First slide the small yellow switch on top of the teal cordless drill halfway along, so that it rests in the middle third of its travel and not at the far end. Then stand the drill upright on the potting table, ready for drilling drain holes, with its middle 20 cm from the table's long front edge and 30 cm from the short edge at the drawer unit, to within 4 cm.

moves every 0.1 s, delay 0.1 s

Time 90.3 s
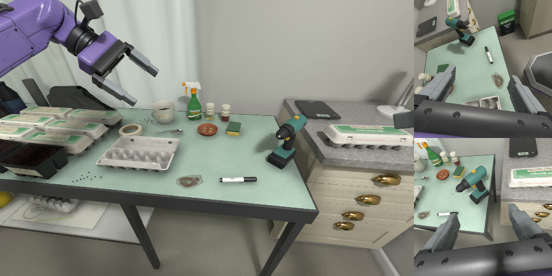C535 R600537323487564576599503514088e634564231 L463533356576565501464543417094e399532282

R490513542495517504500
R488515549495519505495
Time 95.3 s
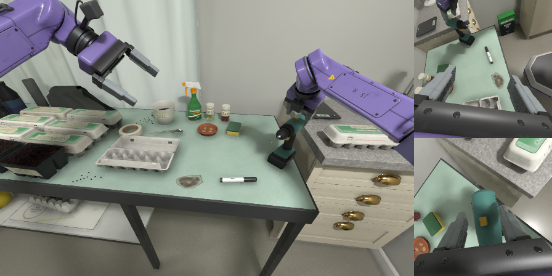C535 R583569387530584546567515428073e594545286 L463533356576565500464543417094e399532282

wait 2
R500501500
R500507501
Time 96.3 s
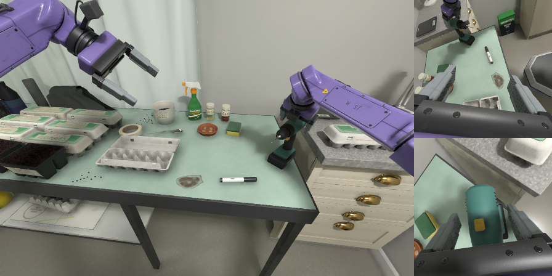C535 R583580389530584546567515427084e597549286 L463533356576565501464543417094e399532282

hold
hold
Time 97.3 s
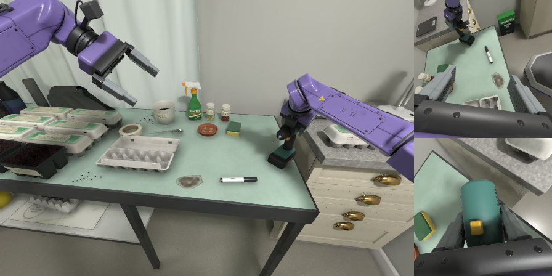C535 R583584389530584545567515427059e598551287 L463533356576565500464543417094e399532282

R496484499
R489474499
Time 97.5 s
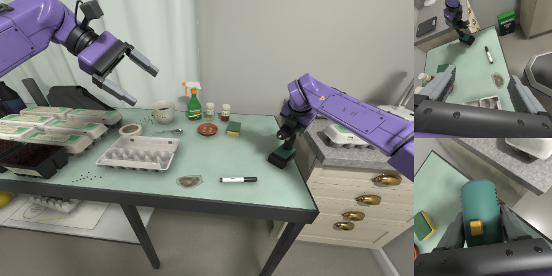C535 R583584389530584545567515427059e598550286 L463533356576565500464542417094e399532282

R482471498501500500500
R480473496
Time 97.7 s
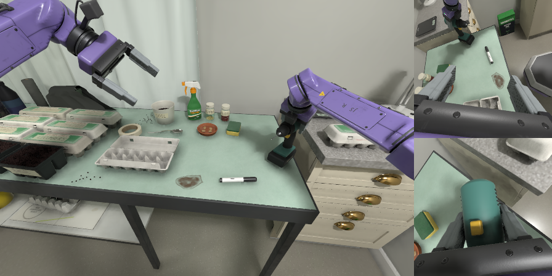C535 R581580389530584545567515427059e596549286 L463533356576566500464542417094e399532281

R484482496
hold
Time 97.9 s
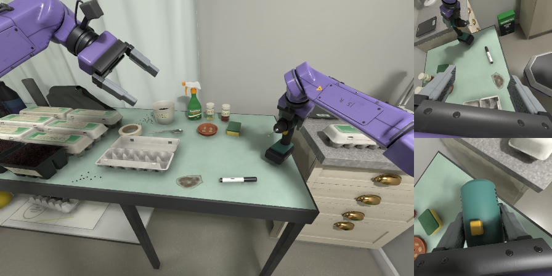C535 R578576388530584545567515427059e593547287 L463533356576565500464542417094e399532282

hold
hold
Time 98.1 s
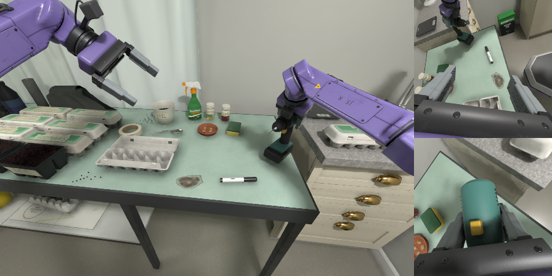C535 R577576388530584546567516427059e593546287 L463533356576565500464542417094e399532282

R498496498
hold
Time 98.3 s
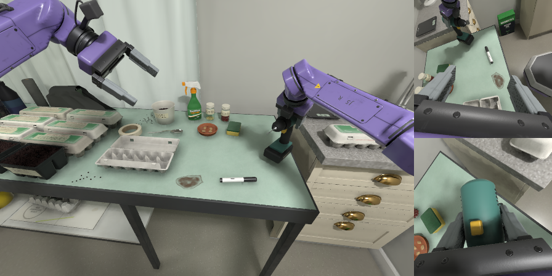C535 R577576388530584546567516427059e593546287 L463533356576565500464542417094e399532282

hold
hold
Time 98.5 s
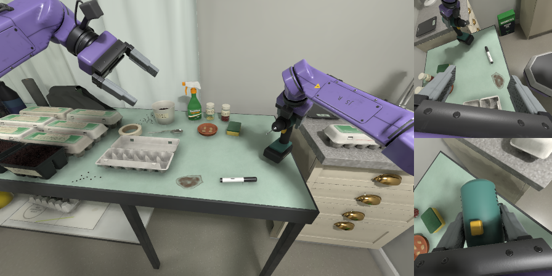C535 R577576388530584546567516427059e593546287 L463533356576565500464542417094e399532282

R499495497
hold
hold
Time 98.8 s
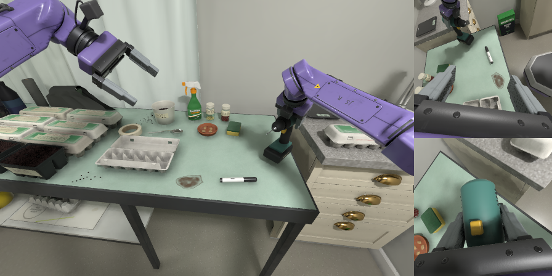C535 R577576388530584546567516427059e593546287 L463533356576565500464542417094e399532282

hold
R498496498
R494496497500499500500
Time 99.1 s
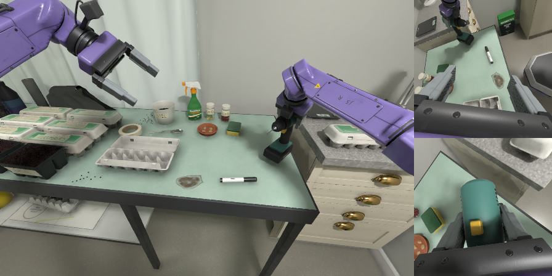C535 R577575388530584546567516427059e593546287 L463533356576565500464542417094e399532282

R488496497500498500500
R477496497500495500500
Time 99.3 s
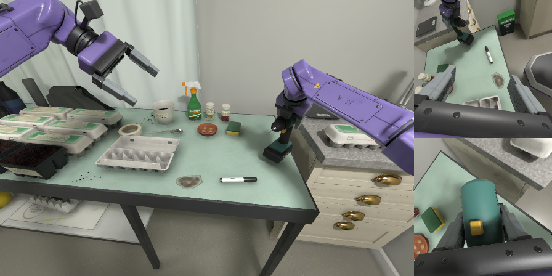C535 R576576388530584546567516428059e592546287 L463533356576565500464542417094e399532282

R465496497500492501500
R451496496500489501500
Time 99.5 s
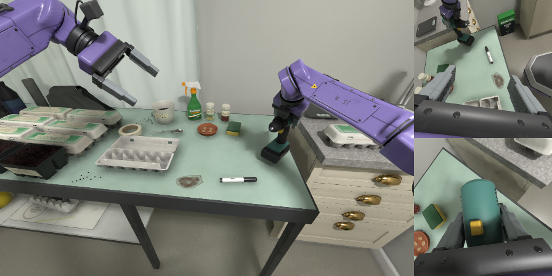C535 R573575388529584547569516430059e592546287 L463533356576565500464542417094e399532282

R440496496500487500500e483501508
R433496495500486500500
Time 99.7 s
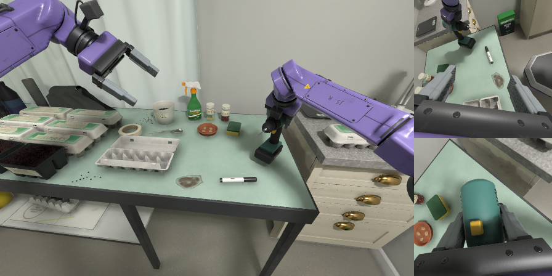C535 R565576388525584548574516434059e590546288 L463533356576565500464542417094e399532282

R429496495500485500500
R429496495500484500500
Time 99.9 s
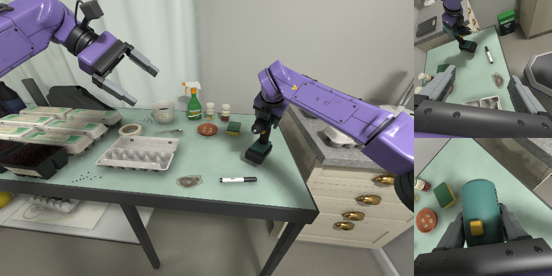C535 R553575387521584550579516440059e587546290 L463533356576565500464542417094e399532282

R430497494500484500500
R436498494500484500500
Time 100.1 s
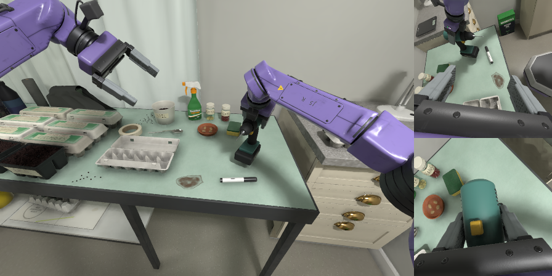C535 R542575387517584552584516448059e583546291 L463533356576565500464542417094e399532282

R444500495500485500500
R457505496500489500500
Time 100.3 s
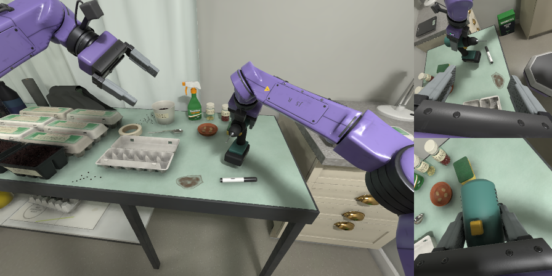C535 R531576386512584553588516456059e578547293 L463533356576565500464542417094e399532282

R469512497
R483516497
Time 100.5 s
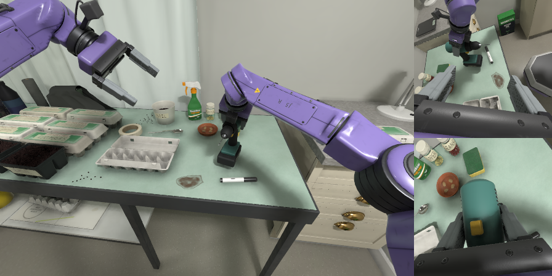C535 R524577386508584554591516461059e574547294 L463533356576565500464542417094e399532282

R492516497
R498512497
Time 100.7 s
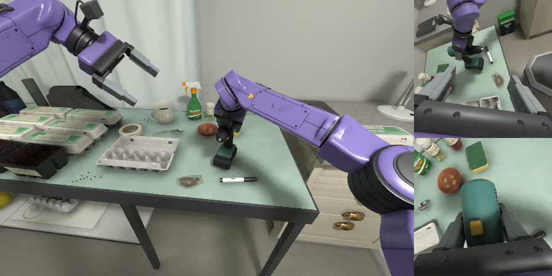C535 R521581386508583554591516462059e573549295 L463533356576565500464542417094e399532282

R500509498
R500504498
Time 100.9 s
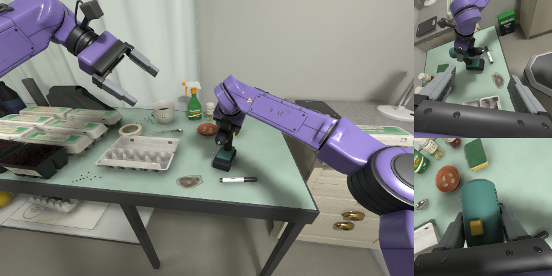C535 R520584386508584554591516462059e573550295 L463533356576565500464542417094e399532282

hold
hold
hold
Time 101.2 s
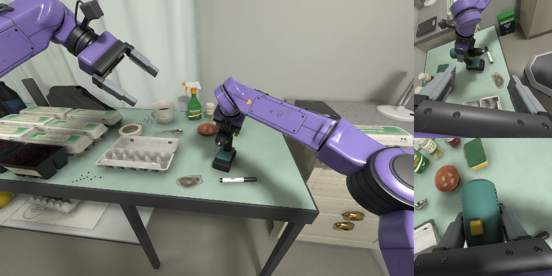C535 R521584386508583555591516462059e573550296 L463533356576565500464543417094e399532282

R500497499
hold
hold
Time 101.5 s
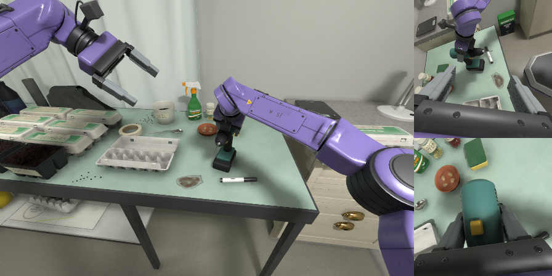C535 R521584386508584554591516462059e573550296 L463533356576565500464542417094e399532282

R500496498
hold
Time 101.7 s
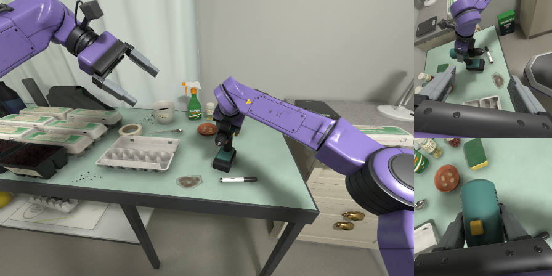C535 R521584386508584554591515462059e573550296 L463533356576565500464542417094e399532282

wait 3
R500496498500500500525
R500499499
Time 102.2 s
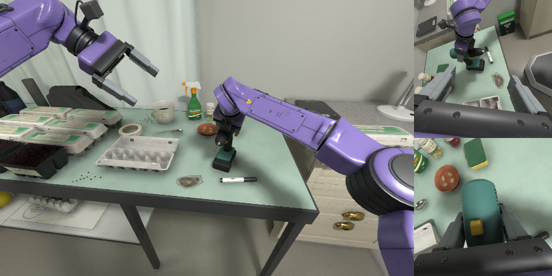C535 R521584386508584554591516462062e573550295 L463533356576565500464542417094e399532282

hold
hold
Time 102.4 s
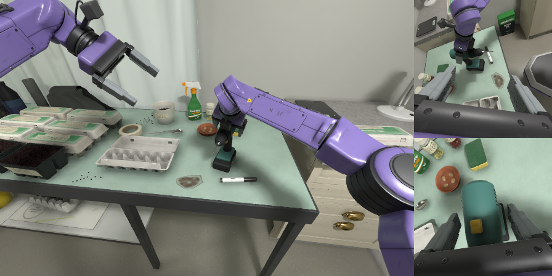C535 R521583386508584554591516462084e573550296 L463533356576565501464543417094e399532282

hold
R500499498
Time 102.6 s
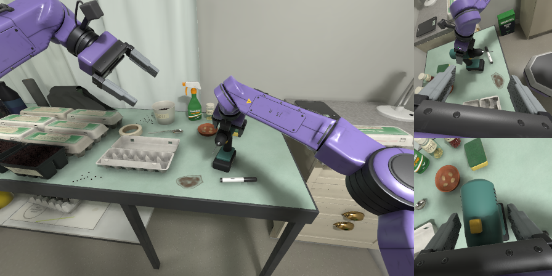C535 R521584386508584554591516462084e573550296 L463533356576565501464543417094e399532282

R501495496
R502485493
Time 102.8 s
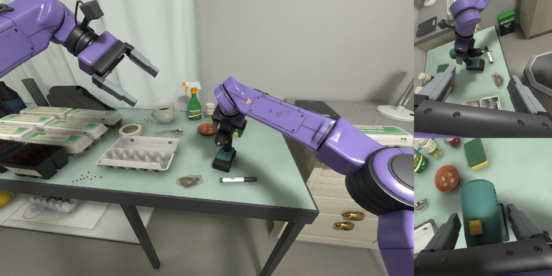C535 R521584386508584554591515462084e573550296 L463533356576565500464543417094e399532282

R502473491
R502462488
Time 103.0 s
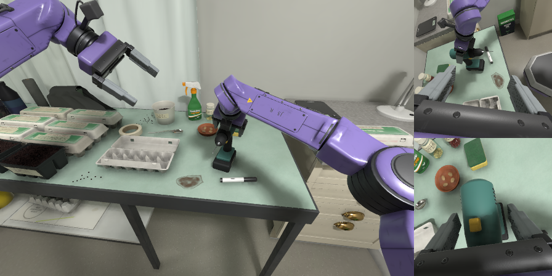C535 R521582385508584554591516462084e574549295 L463533356576565500464543417094e399532282

R503455485500500500505
R505451481
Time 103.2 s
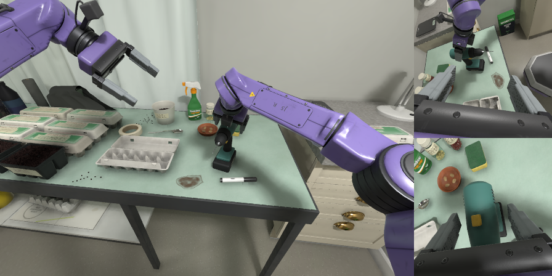C535 R521577384508584554591516462084e574547294 L463533356576565500464543417094e399532282

R507449477500500500504
R508450474
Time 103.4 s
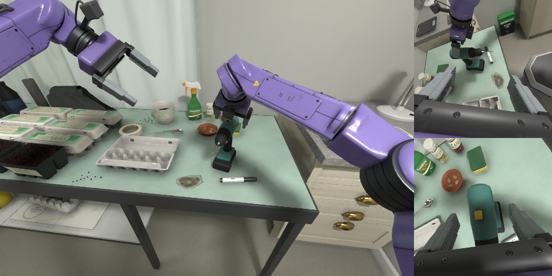C535 R522569381508584554591516462089e574543292 L463533356576565500464543417094e399532282

R508454474
R506463478
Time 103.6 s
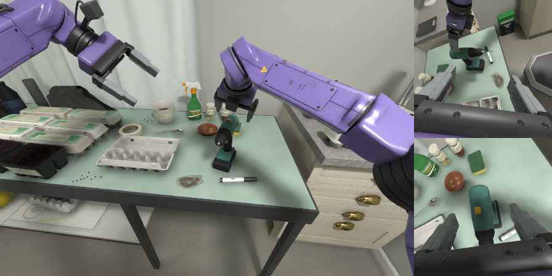C535 R523560377508583554591516463093e575538289 L463533356576565500464543417094e399532282

R504474484
R503484491
